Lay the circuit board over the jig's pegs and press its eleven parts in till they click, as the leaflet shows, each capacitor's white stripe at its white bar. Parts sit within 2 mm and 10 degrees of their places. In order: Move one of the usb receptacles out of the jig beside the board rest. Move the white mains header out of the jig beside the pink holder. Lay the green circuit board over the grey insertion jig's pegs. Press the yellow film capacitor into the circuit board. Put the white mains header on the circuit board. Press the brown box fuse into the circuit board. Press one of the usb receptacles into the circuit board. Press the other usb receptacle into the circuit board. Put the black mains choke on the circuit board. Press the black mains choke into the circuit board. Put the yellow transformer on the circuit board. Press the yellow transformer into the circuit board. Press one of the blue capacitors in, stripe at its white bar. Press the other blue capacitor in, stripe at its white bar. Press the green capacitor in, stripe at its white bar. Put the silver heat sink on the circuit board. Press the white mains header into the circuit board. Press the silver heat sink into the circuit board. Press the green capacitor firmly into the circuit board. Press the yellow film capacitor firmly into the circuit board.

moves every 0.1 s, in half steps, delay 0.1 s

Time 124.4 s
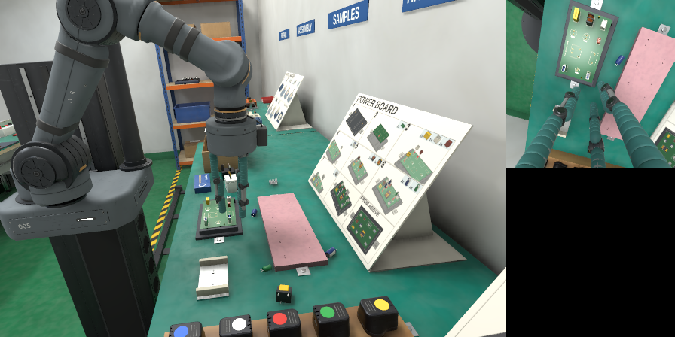C521 R482579399494600505528497596041e433481392

R527504450501424494500
R527504450501424494500
R527502448501426494500
R527502448501426494500
R527504450499424494500
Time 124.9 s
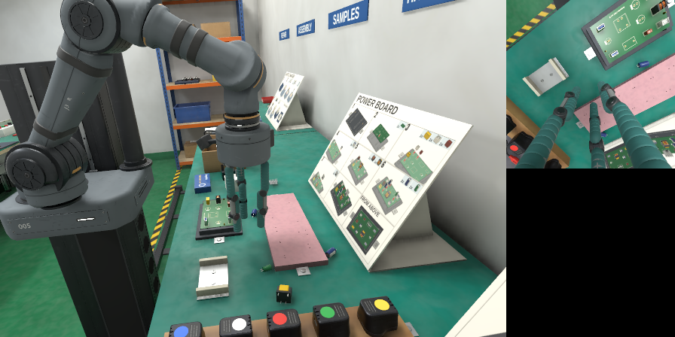C521 R489580385496600503459495591041e437485386

R527504450499424496500
R527504448499424496500
R527504450499424496500
R527502450499424496500
R527502450499424496500
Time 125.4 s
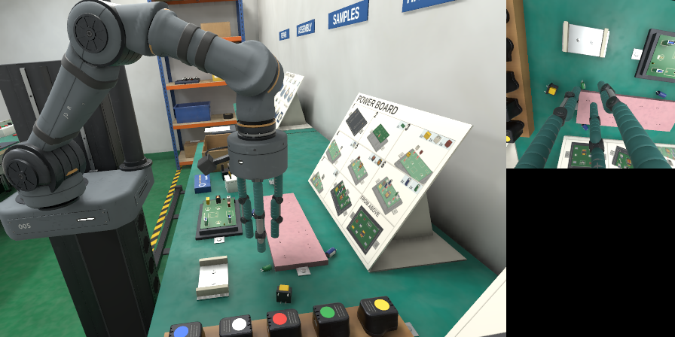C521 R496581371498600502410497543041e443491380

R527504450497424494500
R527504450497426494500
R524508455497432496500
R521514461498442498500
R514524477498464498500
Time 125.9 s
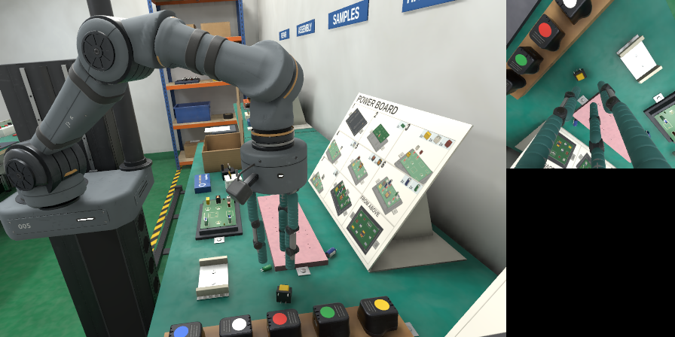C521 R502583358500600501402500478041e448497374

R506528491500486498500
R500520500
hold
hold
hold
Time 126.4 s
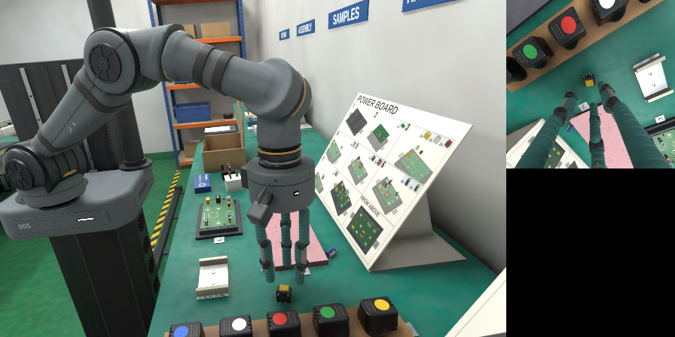C521 R504587356500600500406500467041e449499373

R500510498
R497520496498500500500
R495524497
R498520500
R500512500
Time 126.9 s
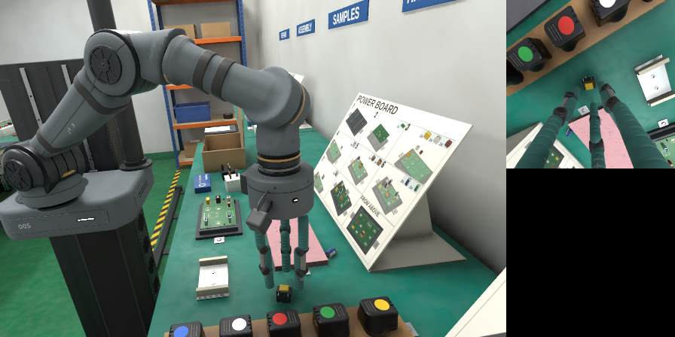C521 R503591356500600500406500467041e449500373

hold
hold
R500500500500500500487
hold
hold
